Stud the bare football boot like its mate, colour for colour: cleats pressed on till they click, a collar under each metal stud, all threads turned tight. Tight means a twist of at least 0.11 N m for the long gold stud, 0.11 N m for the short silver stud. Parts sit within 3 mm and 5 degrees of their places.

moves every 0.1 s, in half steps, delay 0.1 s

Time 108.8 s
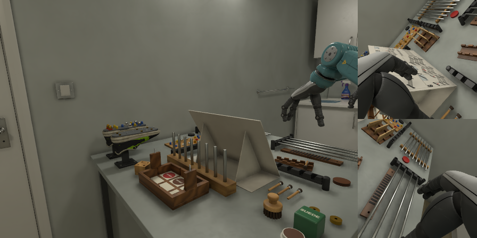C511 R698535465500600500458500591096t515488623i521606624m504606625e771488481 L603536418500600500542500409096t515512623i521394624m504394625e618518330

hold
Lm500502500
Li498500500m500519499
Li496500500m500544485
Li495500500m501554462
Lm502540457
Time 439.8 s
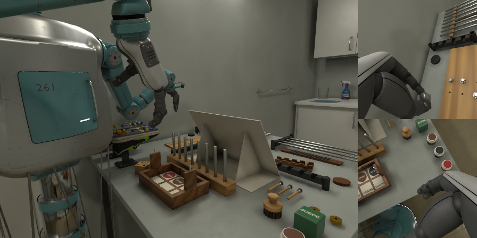C511 R477509355449565556569570481096t515488623i521606624m504606625e420478300 L490541557500600501481501402004t516468624i516442625m507455563e431531500

B505442521
B506438523
B507438524
B507440523
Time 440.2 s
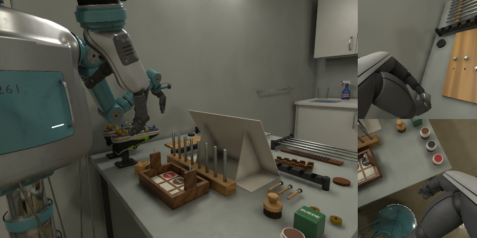C511 R469508338446565553570570486096t515488623i521606624m504606625e417478279 L470541540500600501487501401004t516468624i516442625m507455563e415531480

B506445521
L500502502500498502500 B505452518
B503461515
B502472511
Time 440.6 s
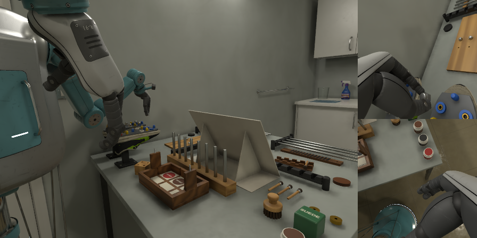C511 R464508320443565549571570491096t515488623i521606624m504606625e415478259 L451540522500600502494502400004t516468624i516442625m507455562e400531459

B501485506
hold
hold
hold
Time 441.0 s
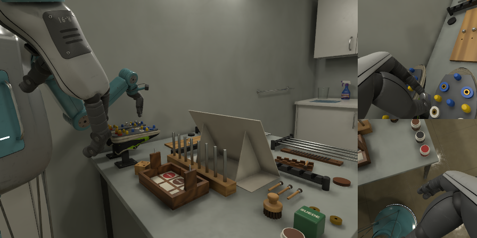C511 R462509314442565548571570492096t515488623i521606624m504606625e415478252 L445540516500600502497502400004t516468624i516442625m507455563e396531452

hold
Lt503487496i501510497
hold
hold
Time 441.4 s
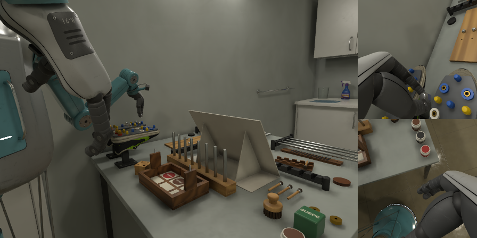C511 R462509315442565548571570492096t515488623i521606624m504606625e415478252 L445540517500600502497502400004t516468624i516442625m507455562e396531453

hold
hold
L502508482500504500500
L507516463498508500500
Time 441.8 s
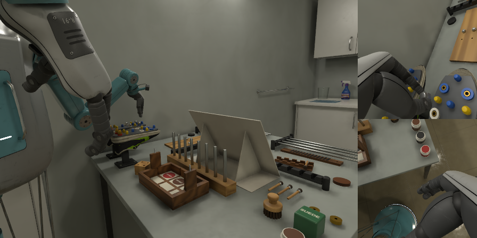C511 R462508315442565548571570492096t515488623i521606624m504606625e415478252 L445540517500600502497502400004t517467624i516441625m507455562e396531452

L510528447498510500500t500488497i502512496
L509534445498512498500
L507542461498510498500
L504540482
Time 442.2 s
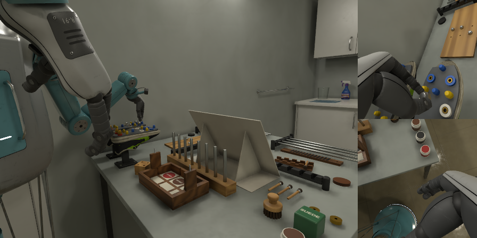C511 R462509315442565548571570492096t515488623i521606624m504606625e415478252 L447546507500600501490501400004t517467624i516441625m507455562e393535446

L501528494
hold
hold
hold
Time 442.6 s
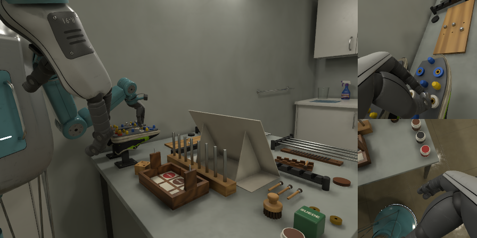C511 R462508315442565548571570492096t515488623i521606624m504606625e415478252 L447551505500600500488500401004t517467624i516441625m507455562e391537442

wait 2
L502498502
hold
L500500502
Lt499488496
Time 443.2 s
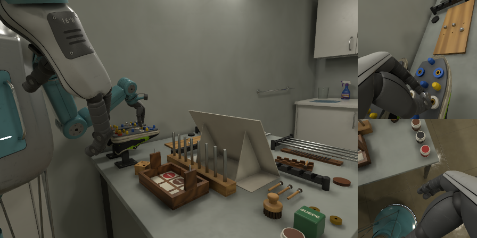C511 R462509315442565548571570492096t515488623i521606624m504606625e415478252 L448551505500600500488500401004t517467624i516441625m507455562e392536443

hold
hold
L498508500
L498516500
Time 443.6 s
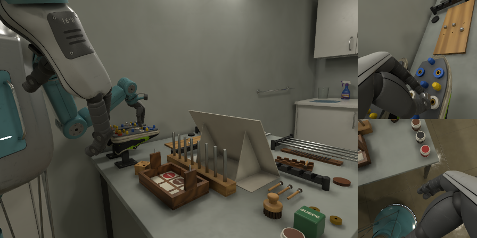C511 R462509315442565548571570492096t515488623i521606624m504606625e415478252 L447551505500600500488500401004t515467624i516441625m507455562e392536443

L498518500
L500514500
L500510500
L500508500
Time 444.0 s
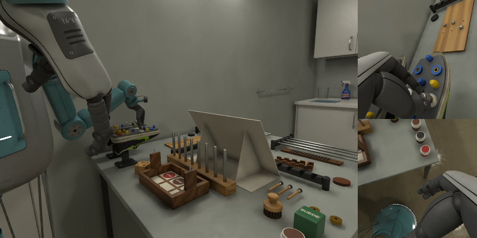C511 R462508315442565548571570492096t515488623i521606624m504606625e415478252 L447554505500600500488500401004t515467624i516441625m507455562e391537441

L500506500
L500504500
L500504500t501492497i501508497
L500506500500508500500t502496499i501504499m500500502
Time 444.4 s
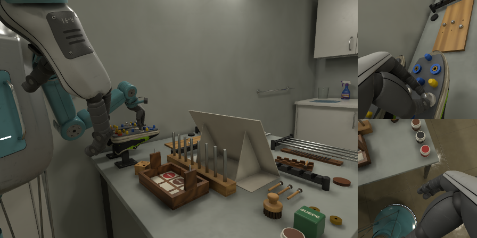C511 R462508315442565548571570492096t515488623i521606624m504606625e415478252 L447555505500600500488500401002t515466624i516442625m507455562e391537441

L502506500500546500500m500500503
L502506500500590502500m500500504
L500506500500612500500
L502506500498616500500
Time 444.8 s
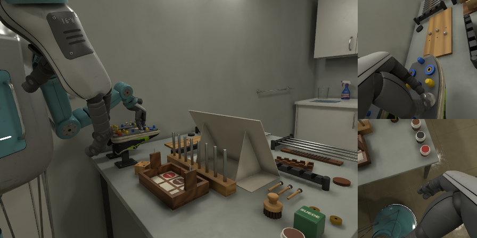C511 R462509315442565548571570492096t515488623i521606624m504606625e415478252 L447555505500600500458500409003t516467624i516441625m507456565e383535443

L502506500498618500500
L502504500498618500500t500495499m500501501
L500504500498618498500e505442566
L500506498498618498500
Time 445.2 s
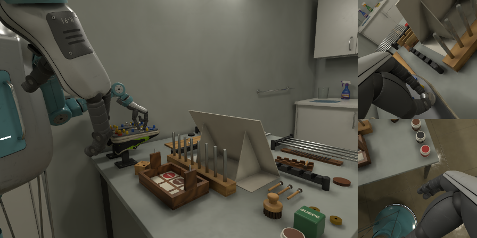C511 R462508315442565548571570492096t515488623i521606624m504606625e415478252 L448555505499600500404499471003t516467624i516441626m507456567e372522455

L502506498500618498500
L502504498500610500500
L500504500500570500500
L500504500498528500500
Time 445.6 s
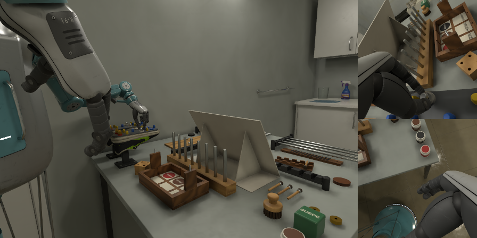C511 R462508315442565548571570492096t515488623i521606624m504606625e415478252 L448555505500600500413500550003t516467624i516441626m507456567e381511468

hold
L500504500500502500500
hold
hold
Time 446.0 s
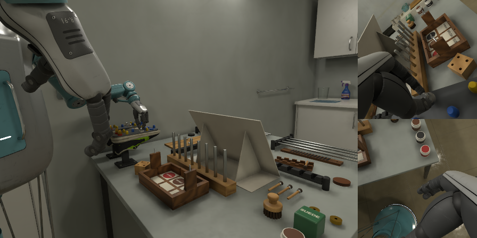C511 R462508315442565548571570492096t515488623i521606624m504606625e415478252 L448555505500600500420500560003t516467624i516442626m507456567e384510470

Lt500498499i500502499
Lt499500500i500499500
Lt500501500
Lt500502500i500498500
Lt500502500i500498500
Lt500503500i500497500
Lt499505500i499494500m500500502
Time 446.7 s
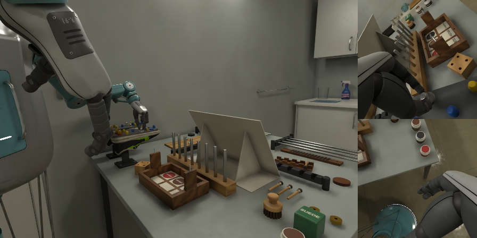C511 R462508315442565548571570492096t515488623i521606624m504606625e415478252 L448556505500600500420500560007t516470624i516439625m507456568e384510470

Li499495500m500500504
Lt499501500m499500505
Lm499501503
L500488500500498500500t500500501i500499500m500500502
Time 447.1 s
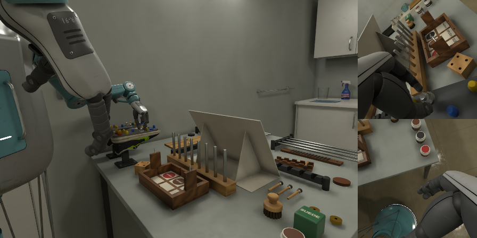C511 R462508315442565548571570492096t515488623i521606624m504606625e415478252 L448556505500600500420500560014t515474624i515434626m507457571e384510470

L500468500m500500502
L500456504500490500500
L503460510500476500500
L503470516500464500500
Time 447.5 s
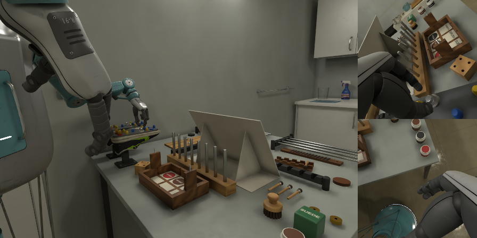C511 R462508315442565548571570492096t515488623i521606624m504606625e415478252 L448550505500600500418500558014t515474625i515433626m506457574e383508471

L503474518500462500500
L504474520500462500500
L504476520500462500500
L506478520500464500500
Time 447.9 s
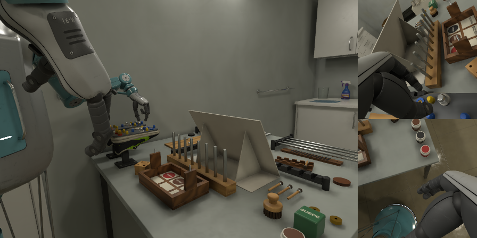C511 R462508315442565548571570492096t515488623i521606624m504606625e415478252 L449544509500600500406500534014t515474625i515433626m506457574e380509470

L506478524500468500500
L506484520500476500500
L503492510
hold
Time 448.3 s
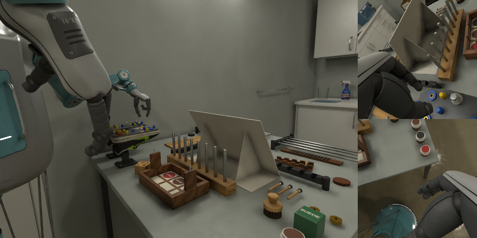C511 R462508315442565548571570492096t515488623i521606624m504606625e415478252 L450540513500600500401500512014t515474625i515433626m506457574e379508470

hold
L500500500
hold
B498506498
B495516493
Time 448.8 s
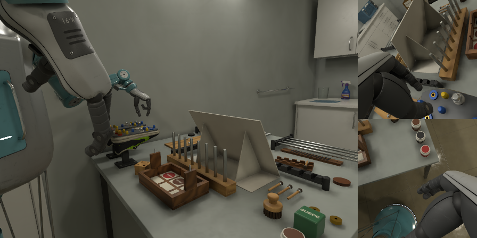C511 R462509315442565548571570492096t515488623i521606624m504606625e415478252 L450540513500600500401500511014t515474625i515433626m506457574e379508470

B492527488
B489538484
B486547481
B484553478
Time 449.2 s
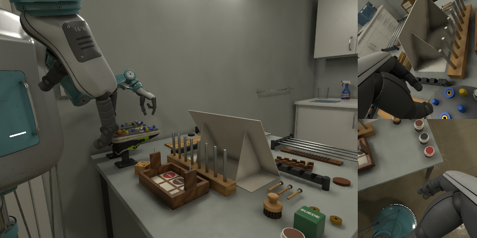C511 R462509325444565551571570489096t515488623i521606624m504606625e412478262 L458540524500600500401500515014t515474625i515433626m506457574e384508480

B483558475
B482561474
B481562473
B482561474
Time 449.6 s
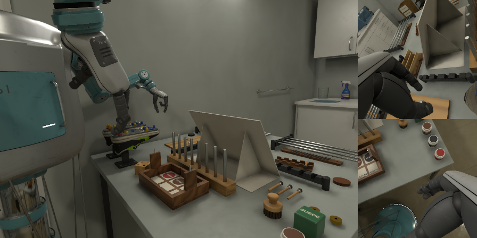C511 R462509345448565555570570484096t515488623i521606624m504606625e408478285 L473540543500600500403500523014t515474625i515433626m506457574e396508505

B483558475
B485553478
B486546480
B489537484
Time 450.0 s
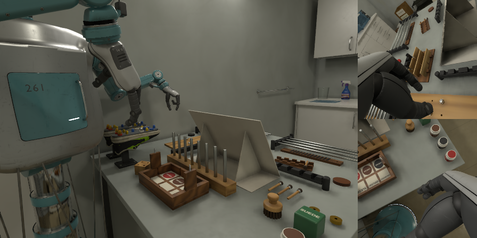C511 R464508364452565558569570479096t515488623i521606624m504606625e406478309 L490540561500600500404500530014t515474625i515433626m506457574e410508529

B492527488
B495517493
hold
hold
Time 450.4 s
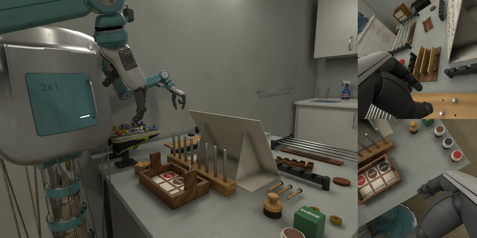C511 R465508372454566560568570476096t515488623i521606624m504606625e405478321 L497540568500600500405500533014t515474625i515433626m506457574e418508541

hold
hold
hold
hold
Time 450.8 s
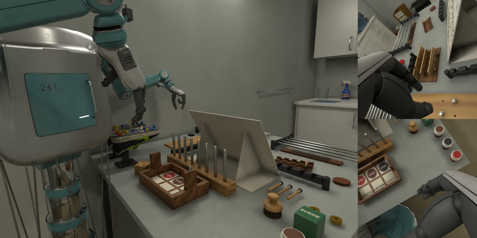C511 R465508371454565560568570477096t515488623i521606624m504606625e405478320 L497540567500600500405500533014t515474625i515433626m506457574e418508540

hold
L500502500
L505516512500494500500
L512532521500486500500
